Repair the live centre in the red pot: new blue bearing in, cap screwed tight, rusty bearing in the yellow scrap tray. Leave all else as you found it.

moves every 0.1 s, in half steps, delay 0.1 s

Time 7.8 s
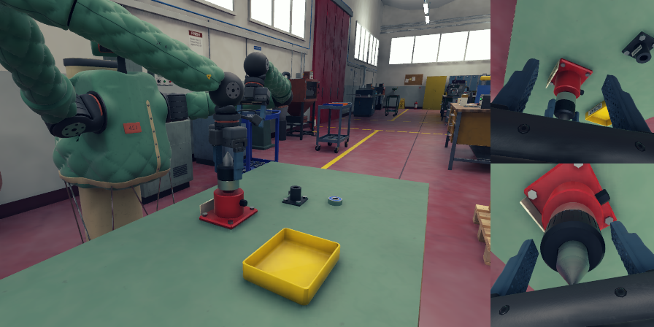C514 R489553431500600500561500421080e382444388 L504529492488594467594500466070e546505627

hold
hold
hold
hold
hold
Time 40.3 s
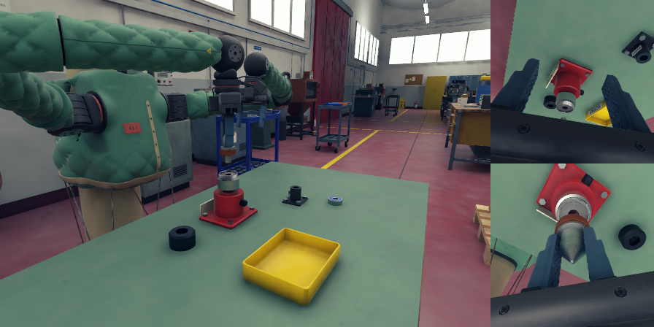C514 R489532431500600500522500402025e378478371 L504529492488594467594500466070e546505627

hold
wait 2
L493500484493500501500
L489502463485500505500
L483506430472500510500
L478508405460500514500
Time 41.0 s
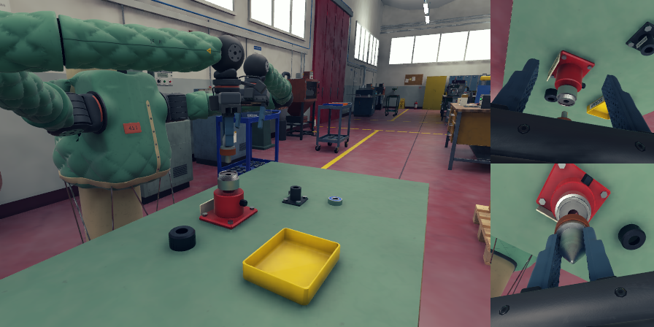C514 R489532431500600500522500402025e378478371 L503529485485590458594500466070e547508624

R498496499 L474510388453500515500e512566460
Re508504501 L474508384450500516500e510570454
L473506385449500518500e507576451
L473508385449500518500
R497494501 L472508385450500516500
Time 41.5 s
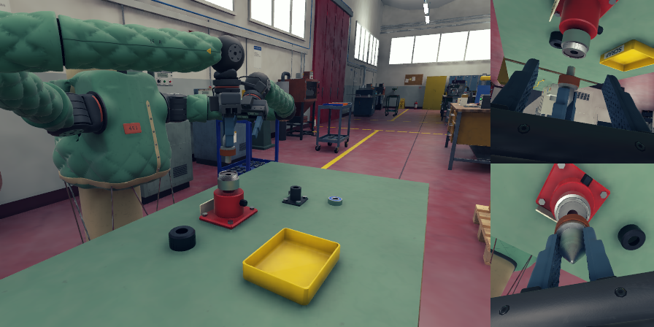C514 R489532431500600500522500402025e378478371 L496532455472561426594501466070e549525612

L471510391455500514500
L471514402463498511500
L472518415472498510500e492568430
L476514436483500506500
L482510460490500503500
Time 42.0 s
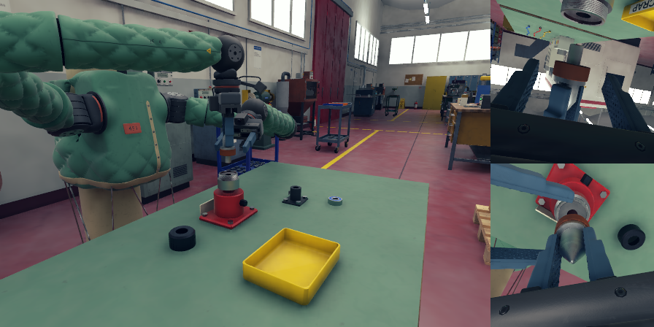C514 R489532430500600500522500402025e378478371 L489537432468536412594500466070e548543596

L487508473
L490506481498500499460
L494502489500500500460
L497498497500500500460
L499496502500498500479
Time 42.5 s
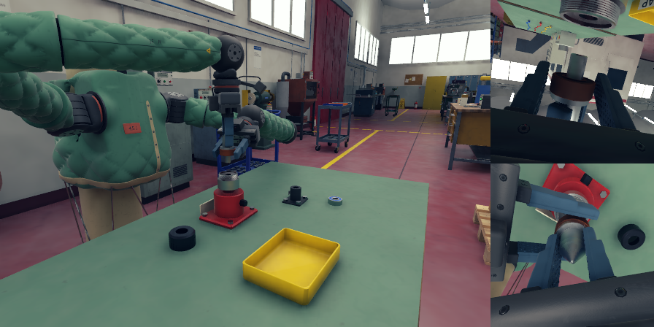C514 R489532430500600500522500402025e378478371 L487538427468534412594500466041e547545591

hold
L499498502500500500500
L499498502
hold
hold
hold
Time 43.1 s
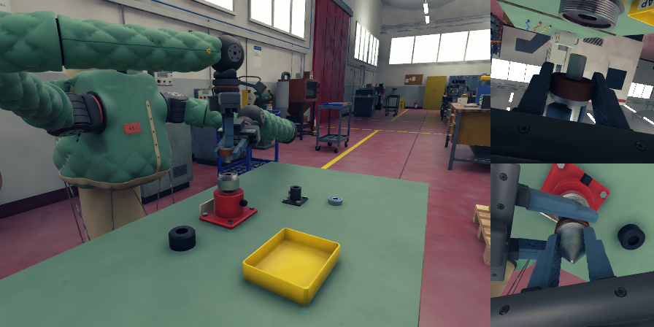C514 R489532431500600500522500402025e378478371 L488538427468534412594500466041e547545591

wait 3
L500496504
hold
L500496504
hold
hold
R497494501500524500500
R497492501500550500500
R497488501500582500500e508484507
R499486502499606502500e506470511
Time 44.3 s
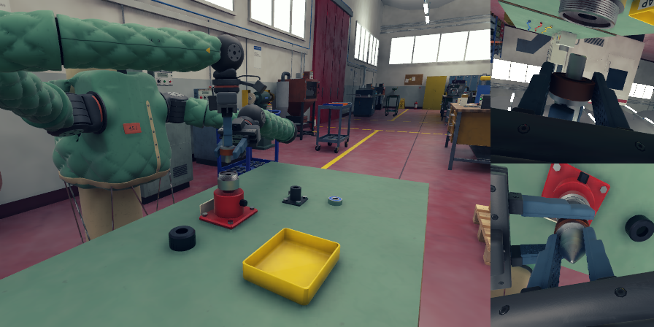C514 R489532430501600500490500401025e377477372 L488538427467534412594500465041e547545591

R498482504499616502500e508470512
R498482504500620500500e505468513
R498480504500620500500e504470512
R497480501500620500500e505470513
R498482504500618500500e507470514
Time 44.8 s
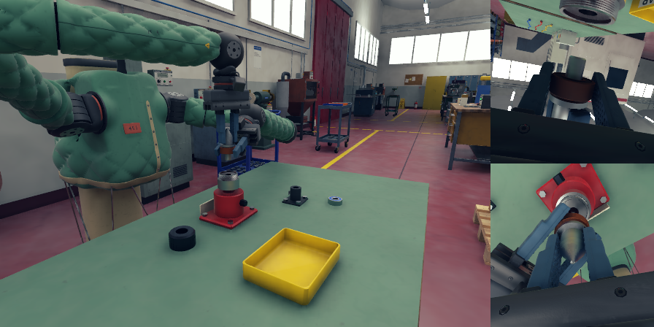C514 R489531430500600500409500459025e376468374 L488537427467533412594500465041e547545591

R498482504500620500500e507468516
R498482504500620500500e508468516
R499482502500620500500e507468516
R499482502500620500500e508466518
R499484502500620500500e507466520
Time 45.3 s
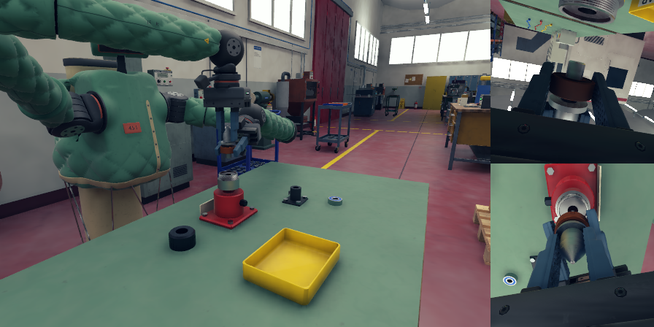C514 R489529431500600500419500559025e375459378 L488537427467533412594500465041e547545591

R499482502501620498500e506462522
R501482503501620498500e506462522
R499482502500620500500e507460525
R499482502500620500500e508460527
R499482502498620499500e508458527
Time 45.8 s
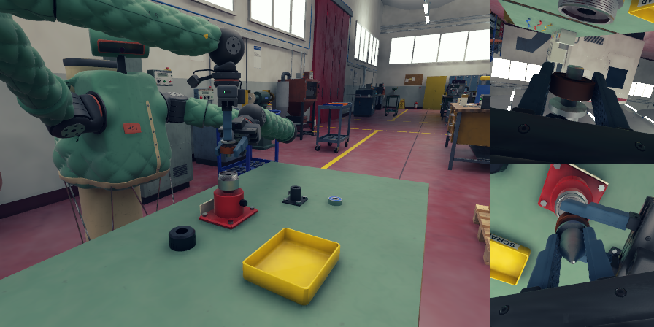C514 R489528431499600500513500599025e374448384 L488537427467533411594500465041e547545591

R500482500498622499500e509456532
R500484500498614499500e510464528
R500484500498592499500e510496506
R500484500498558499500e510510496
R501486498499506497500e511520489
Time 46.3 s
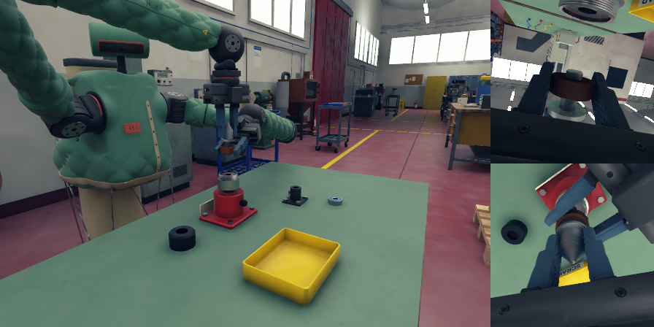C514 R489527431499600500584500555025e374442388 L488537427467533411594500465041e547545591

R498486499498458499500e512524486
R497484501498416499500e513536479
R499482502498390499500e512546475
R500484500500382500500e512548475
R500484500500378500500e514546476
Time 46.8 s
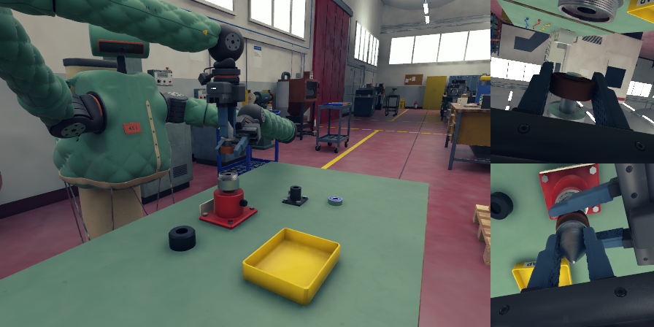C514 R489526431500600500529500596025e374450383 L488537427468533411594500467041e547545591

R499484502500380500500e515544478
R499484502500380500500e515544480
R499484502500380500500e516542483
R499484502500380500500e515540485
R498484504501382498500e514538486
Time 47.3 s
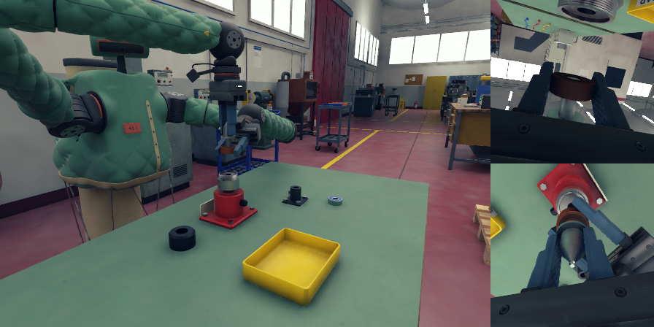C514 R489525430500600500430500571025e375460378 L488537427468533411594500467041e547545591

R498484504501382498500e514538486
R498484504500380500500e516536487
R499484502498380499500e517536490
R499486502500380500500e516534492
R498486504500382500500e516534492
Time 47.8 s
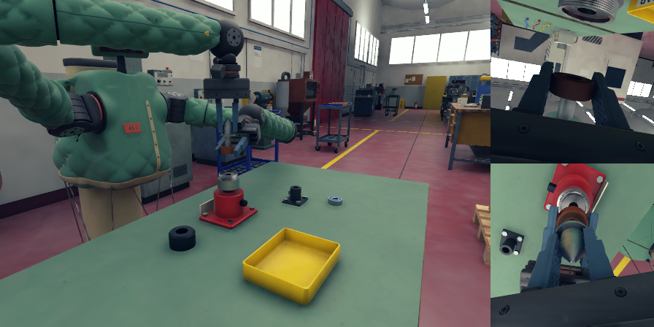C514 R489524430500600500403500474025e376468374 L488537427468533411594500466041e547545591

R498484504500382500500e516532492
R497484503500380500500e516534492
R497484501500382500500e517532494
R497486501499380502500e517530494
R499484502499388502500e519526497
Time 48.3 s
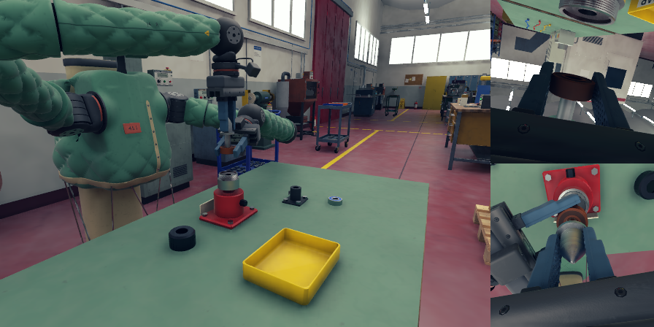C514 R489522430500600500476500403025e377475372 L488538427468534411594500466041e547545591

R498482504500414500500e516520498
R498484504500440500500e513514499
R498480504498470499500
R498482504
R498488504500500500500
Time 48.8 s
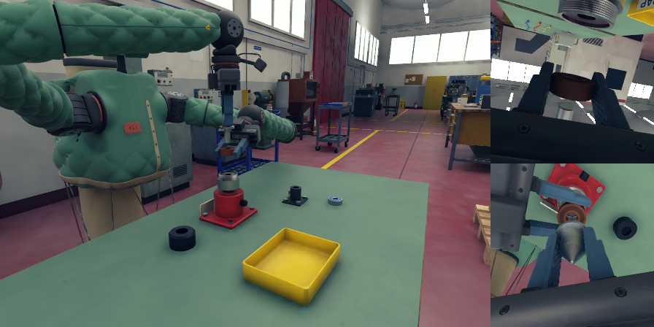C514 R489519431500600500522499402025e378477372 L488538427468534412594500466041e547545591

R499494502
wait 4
R498496504
R500496504
hold
hold
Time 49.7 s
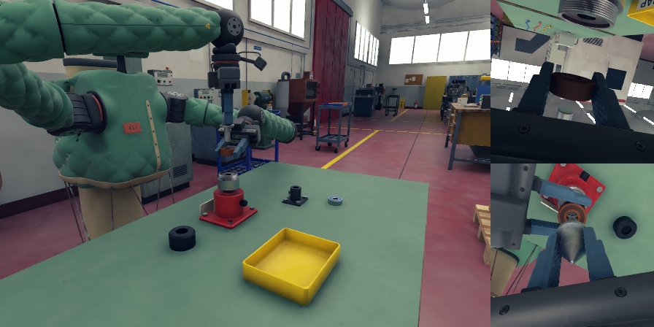C514 R489518431500600500522500402025e379477372 L488538427468534412594500466041e547545591

hold
R489498491500502500500 L502494516
R479502476500504500500 L509494525
R464508451500506500500e457522483 L526504506508500497500
R452512433500508500500e439524479 L535516473517500494500
R440518415500510500500e425528478 L542526439523500492500
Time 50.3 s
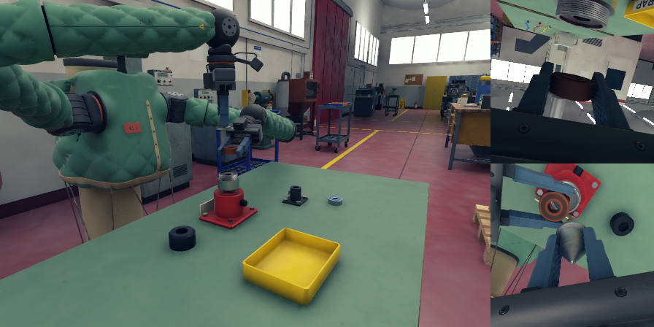C514 R484520424500600500519500402025e368480369 L492539428468537413594500466041e548542591

R437520412500510500500e422534479 L541530420525500491500
R439518412500510500500e423534482 L543534412528500490500
R440516415500510500500e426534485 L542532413526500489500
R442514420499510502500e434532488 L541530415525498491500
R444514425497510501500e438528492 L543532416525498491500
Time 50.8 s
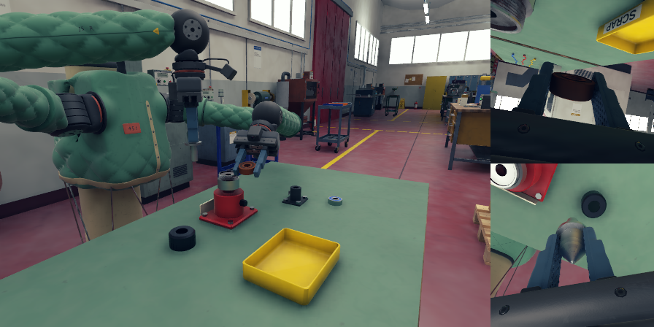C514 R468526401500600501510500400025e346487365 L503548407472559424594500465041e546533567

R460510445498508499500 L540530417525498491500
R473506465 L543530416523500490500
R488500487500502500500 L543530416525500491500
L544532414526498489500e450476374
L540528419523498490500e445472376
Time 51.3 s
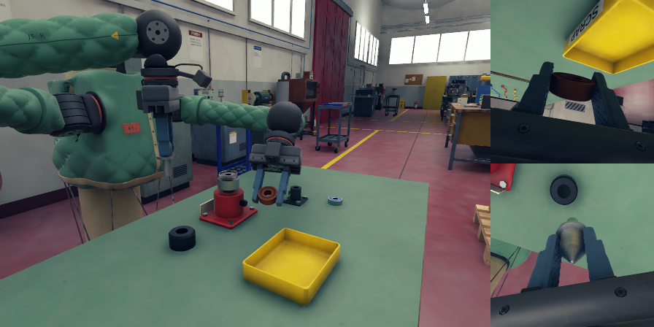C514 R460529390500600500505500400025e338491364 L513558384477577440594501465041e537526540

L537526425522498489500
R498494504 L529516445516500492500
L518510466511500494500
L510502487
hold
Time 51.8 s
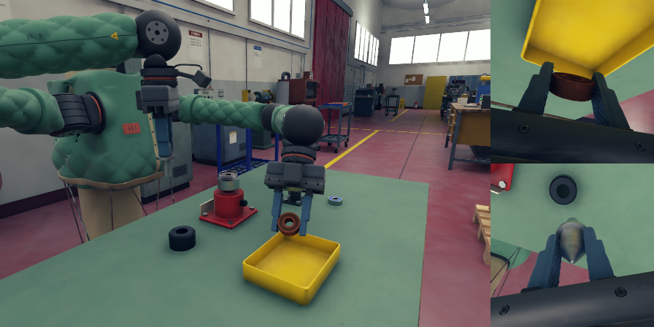C514 R460529390500600500505500400025e338490364 L521564368483587453594500465041e527522521

hold
hold
L499508502
L499524502
L499546502
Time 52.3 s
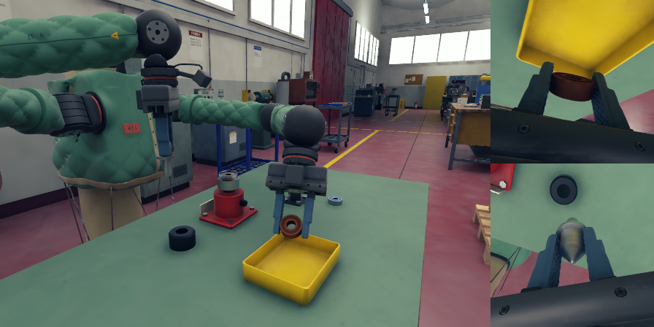C514 R460529390500600500505500400025e338490364 L521565368483586453594500466041e527523521

L499558502
L498552504e487534484
L498530504
L498518504
L498514504500500500517
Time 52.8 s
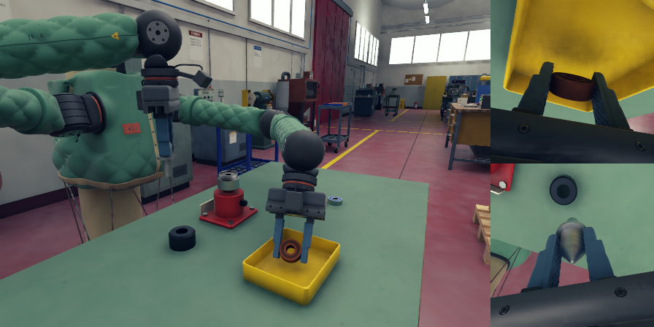C514 R460529390500600500505500400025e338491364 L521577368483586453594500466041e527529521

L499506502
hold
hold
hold
hold
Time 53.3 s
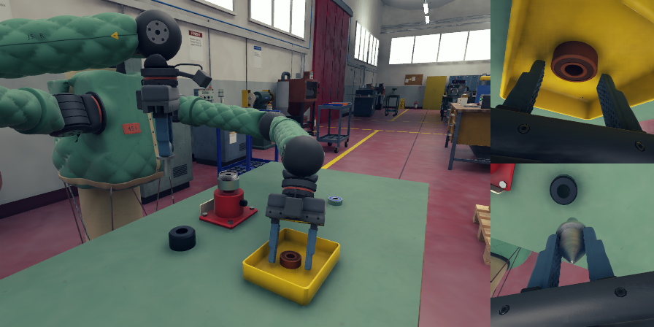C514 R460529390500600500505500400025e338491364 L521579368483586453594500466058e526530521

hold
hold
hold
L498494504
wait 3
L501480503
L500460504503500499500
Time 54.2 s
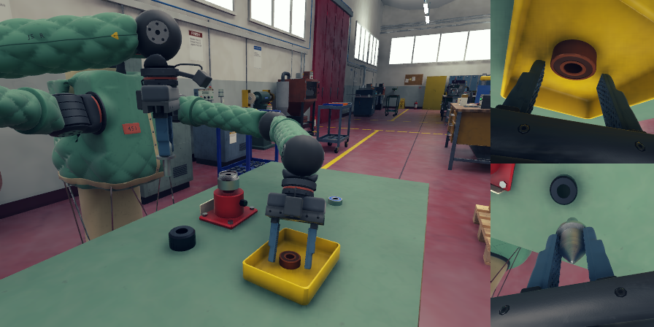C514 R460529390500600500505500400025e338491364 L521579368483586453594500466058e526530521

L501434509515500495500
L505422519530500491512e467430448
L523434550533500488500e483432472
L543458585528500490500e510456513
L562486607520498493500e532484550
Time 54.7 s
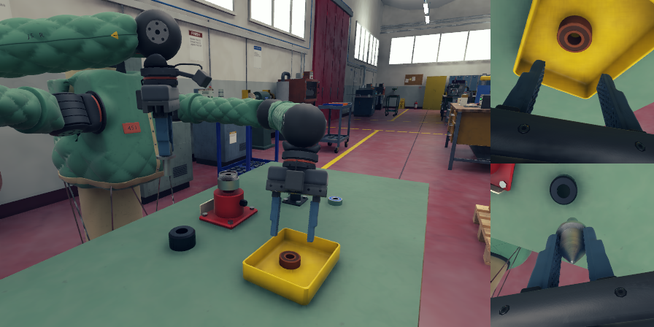C514 R460529390501600500505500400025e338490364 L524564374489595470594500466069e527514520

L559496609515500495500e535496557
L559502610512500496500e536498565
L556500605512500496500
L556498605512500496500
L558498608512500496500e528500568
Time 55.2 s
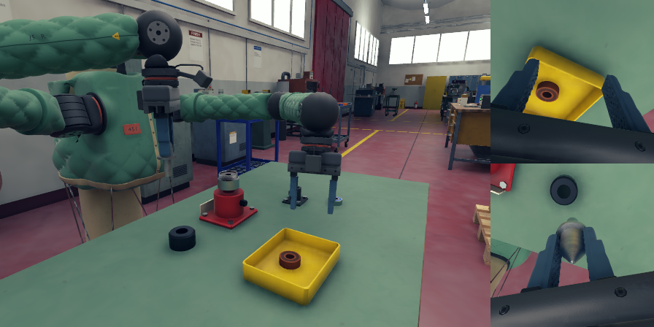C514 R460529390500600500505500400025e337491364 L540564401494598482594500466070e538511540

L558500608510500497500e527496567
L558500608510500496500
L558502608512500496500
L555498603512500496500
L558500606512500496500e515498564
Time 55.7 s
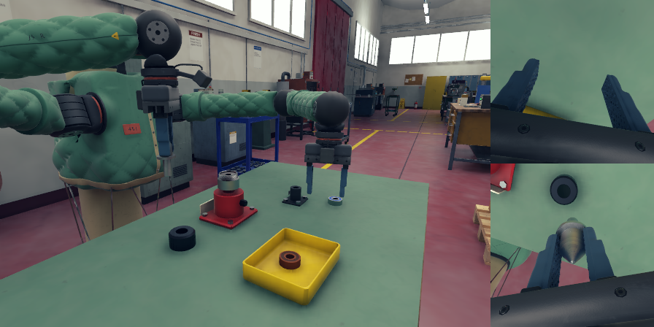C514 R460529390500600500505500400025e337491364 L555564428497600491594500466070e545510562

L556504605512500498500e513500564
L550522594510500497500e510512554
L539546574508500497500e507526535
L523552544e504530512
L508542516e500528494
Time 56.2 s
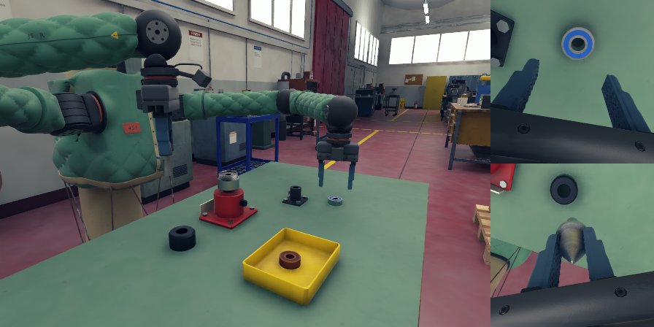C514 R460529390500600500505500400025e337491364 L568571451500600499594500466070e549511577

L499522502e499518482
hold
hold
hold
L499508508
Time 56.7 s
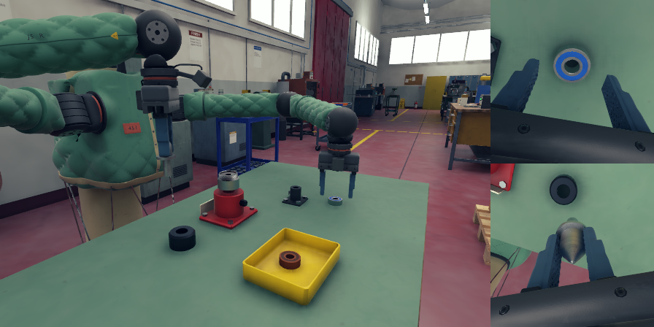C514 R460529390500600500505500400025e337491364 L569576451500600500594500466070e549512577

L498518510
L499524508
L500520504
hold
L499500502
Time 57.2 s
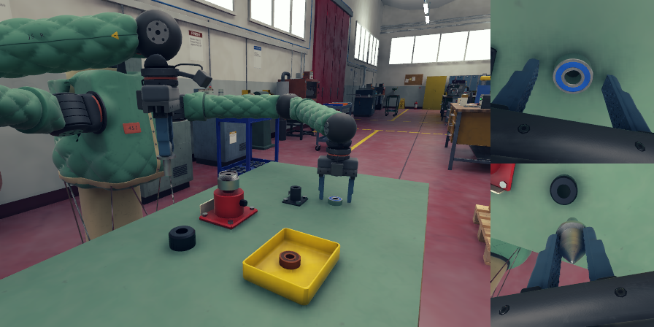C514 R460529390500600500505500400025e337491364 L569581452500600500594500466070e549515578

L499496502500500500460
L498496504500500500460
L498496504500500500466
hold
hold
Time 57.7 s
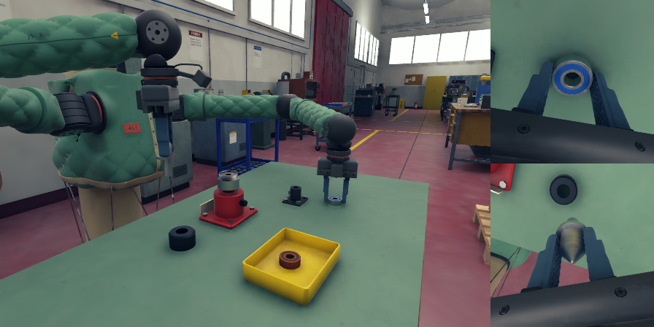C514 R460529390500600500505500400025e337491364 L569581452500600500594500466041e549515578

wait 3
L499480502
L497458501
L489426500e497470486
L474406496e496460483
L449400488e495458476
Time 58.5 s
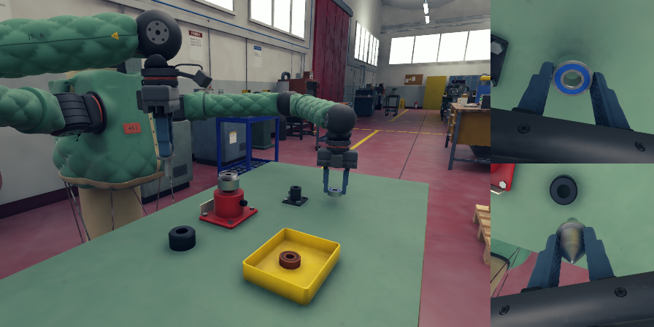C514 R460529390500600500505500400025e337491364 L566568452500600499594500466041e549508578

L428412481e494468474
L416416479e492466467
L414418478e491468464
L412422477e490470461
L408432477e489470459
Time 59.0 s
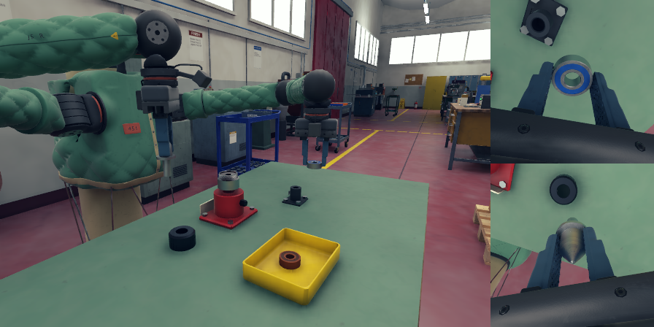C514 R460529390500600500505500400025e337491364 L546547446500600500594500466041e547498573

L400444474
L397458473
L390472468
L386482466e483492435
L386486466e482490434
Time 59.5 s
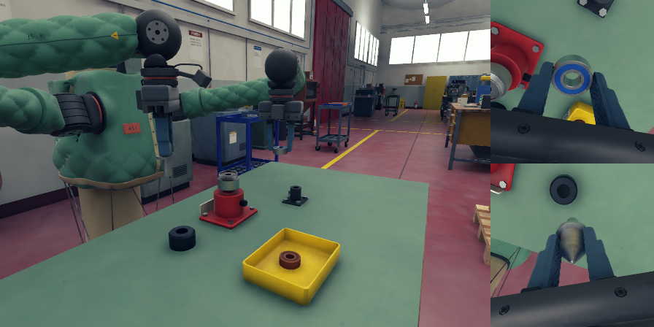C514 R460529390500600500505500400025e337491364 L519538438500600500594500466041e543492562

L387486469e480492433
L389488470e478496433
L397488471e477496434
L418490477e480498444
L447492487e486504460
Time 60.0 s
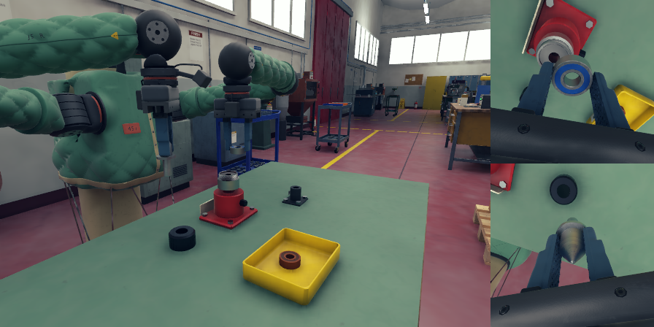C514 R460529390500600500505500400025e338491364 L492536430500600500594500466041e538488548

L476496496e494510478
L491496501e496504488
Le497506490
hold
hold
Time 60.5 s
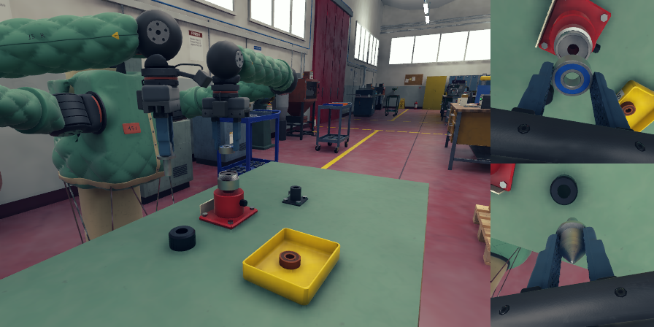C514 R460529390500600500505500400025e338491364 L488536430500600500594500466041e537487546

hold
L502512505
L503528508
L503544510
L499550508
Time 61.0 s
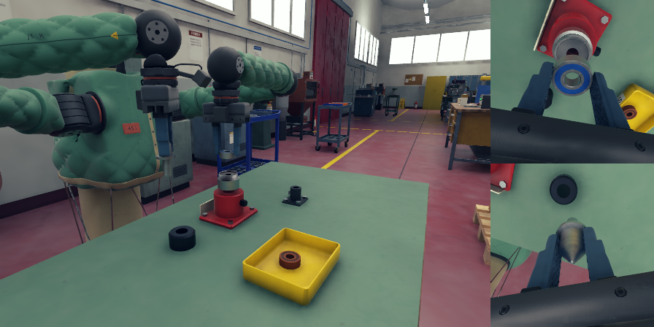C514 R460529390500600500505500400025e338491364 L489541430500600500594500466041e538491547

L498544506
L500528504
L500516504500502500500e499514491
L498510504500504500500e499508493
L499506502500512500500
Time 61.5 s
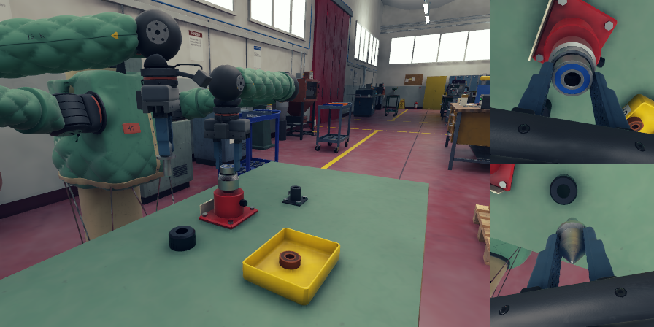C514 R460529390500600500505500400025e338490364 L489549431500600500594500465041e539495547

L499504502500520500500
L499502502500528500500
L499502502500532500500
L499502502500528500500
L499502502498520499519
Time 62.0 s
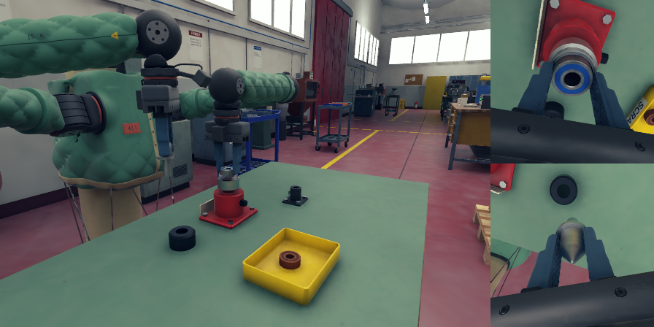C514 R460529390500600500505500400025e338491364 L489551431500600500584500445041e539497547

hold
hold
hold
hold
hold
hold
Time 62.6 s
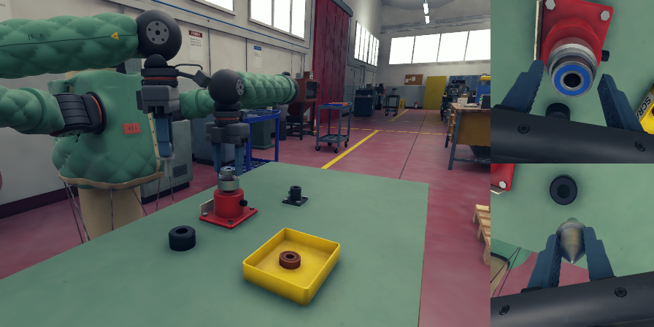C514 R460529390500600500505500400025e338491364 L489551430500600499581499442060e539497547

hold
L500482504
L501466507
L510444517e499476508
R500494504 L521434534
R508494516500498500500 L537444558
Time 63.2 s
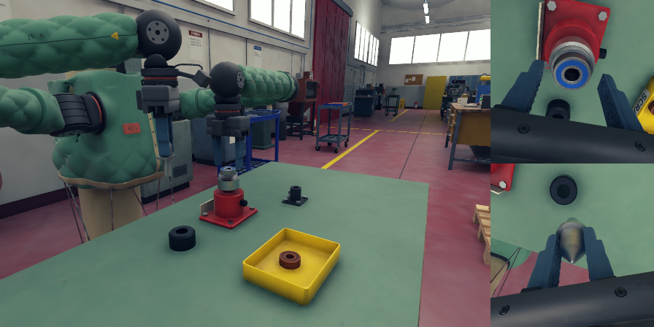C514 R460529390500600500505500400025e338491364 L490544432500600499581499442060e540492551

R519496532499496502500 L552464579
R536498556499494502500e558488502 L560482591e525506588
R551496577499492502500e576482505 L562484592e522504589
R559496589500490500500e589482508 L560482591e519506590
R560498591500488500500e595486511 L558480591e514508588
